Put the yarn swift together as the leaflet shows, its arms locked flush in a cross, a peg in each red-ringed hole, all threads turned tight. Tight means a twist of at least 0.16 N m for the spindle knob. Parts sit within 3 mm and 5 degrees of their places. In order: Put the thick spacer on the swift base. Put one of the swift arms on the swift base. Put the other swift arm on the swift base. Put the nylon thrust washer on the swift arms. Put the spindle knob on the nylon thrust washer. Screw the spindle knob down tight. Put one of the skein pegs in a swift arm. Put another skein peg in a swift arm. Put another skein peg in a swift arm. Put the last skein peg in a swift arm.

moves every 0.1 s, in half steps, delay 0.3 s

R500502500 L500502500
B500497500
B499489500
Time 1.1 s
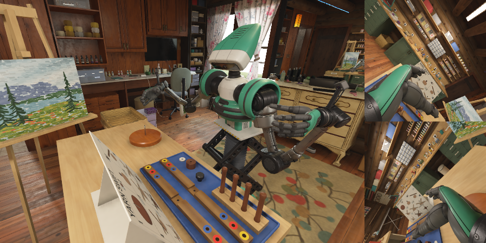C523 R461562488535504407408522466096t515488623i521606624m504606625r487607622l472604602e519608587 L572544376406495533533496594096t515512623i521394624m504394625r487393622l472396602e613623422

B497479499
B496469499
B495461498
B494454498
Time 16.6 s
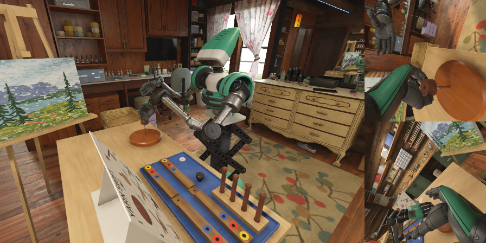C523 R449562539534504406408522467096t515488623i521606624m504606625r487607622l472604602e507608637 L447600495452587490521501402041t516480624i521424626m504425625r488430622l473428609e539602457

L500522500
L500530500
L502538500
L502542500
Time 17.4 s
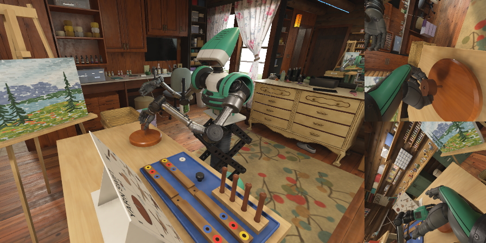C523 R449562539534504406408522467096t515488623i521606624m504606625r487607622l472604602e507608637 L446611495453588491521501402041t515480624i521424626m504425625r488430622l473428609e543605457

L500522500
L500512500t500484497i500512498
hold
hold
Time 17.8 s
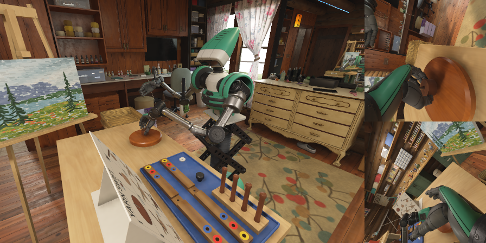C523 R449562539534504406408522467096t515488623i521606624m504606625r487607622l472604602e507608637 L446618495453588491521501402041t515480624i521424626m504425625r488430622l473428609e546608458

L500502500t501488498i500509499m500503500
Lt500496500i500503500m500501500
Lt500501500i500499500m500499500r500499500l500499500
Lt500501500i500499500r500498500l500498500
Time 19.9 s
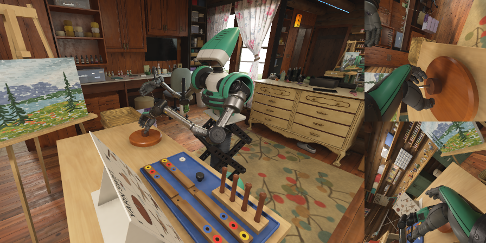C523 R448562539534503406408522467096t515488623i521606624m504606625r487607622l472604602e507608637 L446613493451586487529503404056t515489624i521417626m504418625r488418622l473417609e546608457

L516442418514464510500t500502500i500499500
L524458409516464506500i500499500m500499500
L530468403518466504500
L534482401520468502500
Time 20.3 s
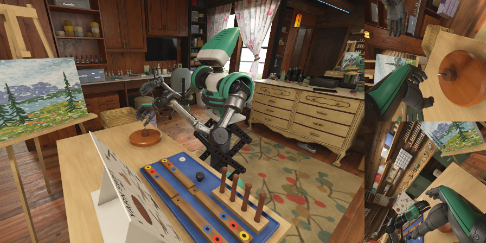C523 R449562539534504406408522467096t515488623i521606624m504606625r487607622l472604602e507608637 L447596482446582481551514415050t515485624i521419626m504420625r488418622l473417609e549608454

L538492399520466502500e536506487
L542502399520466500500e538510491
L546508399520466500500e540508491
L548512399520466502500e542508493
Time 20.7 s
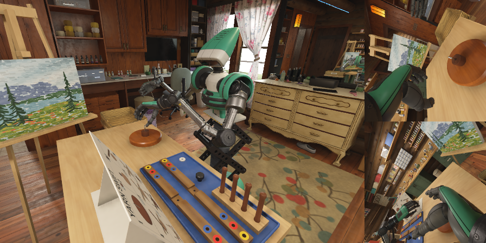C523 R449562539534504406408522467096t515488623i521606624m504606625r487607622l472604602e507608637 L453589461449583479570526434054t515487624i521418626m504419625r488418622l473417609e557608450

L550514399520466502500e540508497
L550518399520466500500e534506499
L552520399520466500500e532504499
L554524401520468500500e528504499
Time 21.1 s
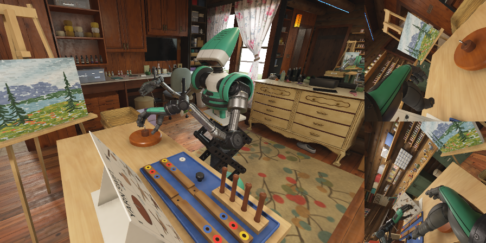C523 R448562539534504406408522467096t515488623i521606624m504606625r487607622l472604602e507608637 L462589440454586480584535458054t515487624i521418626m504419625r488418622l473417609e566611448

L554524401520468500500
L554526403520466500500
L556526403520466500500
L556526405520466500500
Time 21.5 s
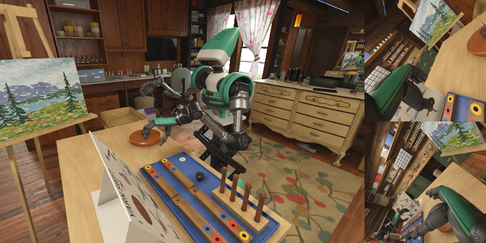C523 R449562539534504406408522467096t515488623i521606624m504606625r487607622l472604602e507608637 L472593421458589482590539482054t515487624i521418626m504419625r488418622l473417609e574612449

L556526407520468498500
L554524411522468493500
L550522415522468489500
L548524419522470487500e491474472
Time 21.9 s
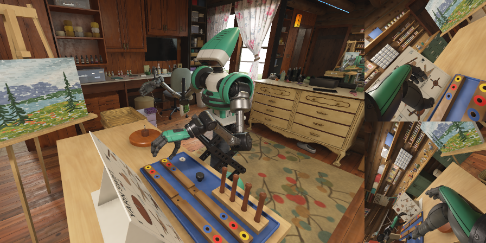C523 R449562539534504406408522467096t515488623i521606624m504606625r487607622l472604602e507608637 L485598398462591487591540514054t515487624i521418626m504419625r488418622l473417609e578613448

L544526423522472485500
L540528431522472483500
L537532439518474484500
L525532459514480488500
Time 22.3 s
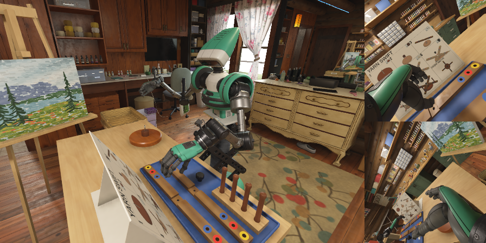C523 R449562539534504406408522467096t515488623i521606624m504606625r487607622l472604602e507608637 L496603379470595495587530540054t515487624i521418626m504419625r488418622l473417609e578609444

L513530478510486490500
hold
L500508498
hold
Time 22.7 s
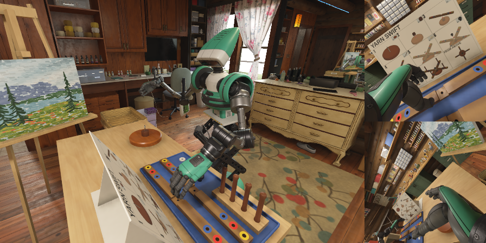C523 R449562539534504406408522467096t515488623i521606624m504606625r487607622l472604602e507608637 L503610367480598505580514558054t515487624i521418626m504419625r488418622l473417609e577603439

L500504502500500500500
L500504502t500498500i500502500m500502500r500502500l500502500
L500514500t500495500
L500528498500498500500t500498500l500501500
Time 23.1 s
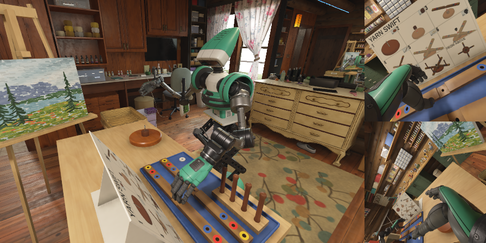C523 R449562539534504406408522467096t515488623i521606624m504606625r487607622l472604602e507608637 L504612366483598506579510561054t515487624i521418626m504419625r488418622l473417609e577603438

L500544498t500495500i500502500m500501500
L500552498500498500500t500501500i500501500
L500550498
L500542500
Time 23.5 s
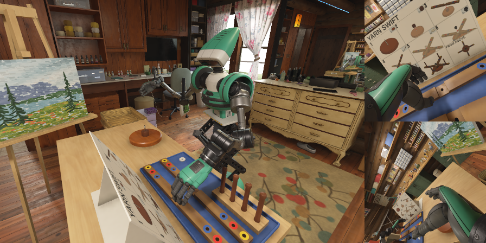C523 R449562539534504406408522467096t515488623i521606624m504606625r487607622l472604602e507608637 L504614366483598506579510561049t515484624i521420626m504420625r488420622l473418609e577604439

L500530500
L500522500t500501500
L500514500
hold
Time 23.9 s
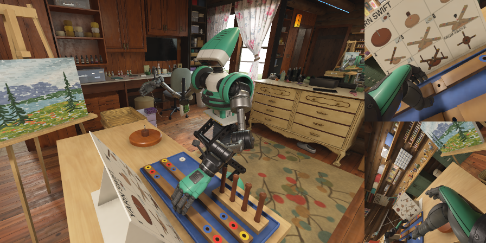C523 R449562539534504406408522467096t515488623i521606624m504606625r487607622l472604602e507608637 L504624366483598506578510562049t515485624i521421626m504421625r488420622l473418609e577606442

hold
hold
Lt500495500i500506500m500506500r500506500l500505500
Lt500489500i500511500m500511500r500511500l500511500
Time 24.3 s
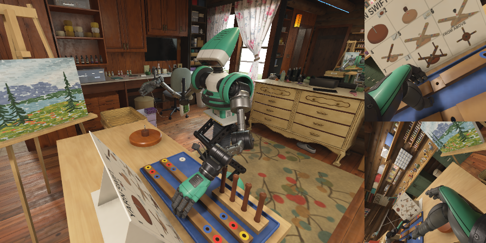C523 R449562539534504406408522467096t515488623i521606624m504606625r487607622l472604602e507608637 L504627366482598506578510562050t515485624i521421626m504421625r488420622l473418609e578607442

Lt500488500i500513500m500512500r500512500l500512500
Lt500489500i500506500m500507500r500511500l500511500
Lt500501500m500501500r500506500l500505500
Lt501488497i499506498m500502498r500502499l500503500
Lt502476493i499513496m500506497r500504498
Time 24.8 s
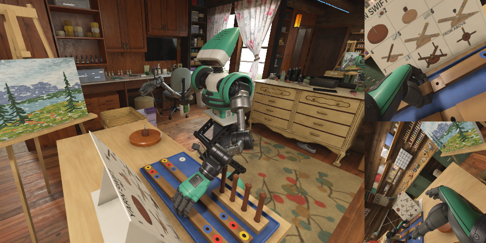C523 R449562539534504406408522467096t515488623i521606624m504606625r487607622l472604602e507608637 L504627366482598506578510562033t515478625i521430626m504430626r488430622l472429609e578607442

Lt503468489i499516495m500508497r500505498
Lr500504499
Lt503468489i500517495m501509497l500502500
Li500518495r501504499
hold
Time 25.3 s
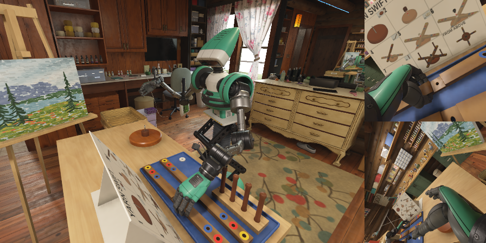C523 R449562539534504406408522467096t515488623i521606624m504606625r487607622l472604602e507608637 L504627366483598506578510562030t515477624i521431625m503431625r487431622l472433609e578607442

hold
L500490500
L500476502
L498456506496500506500
L494446514492500512500
L483450538488500520500
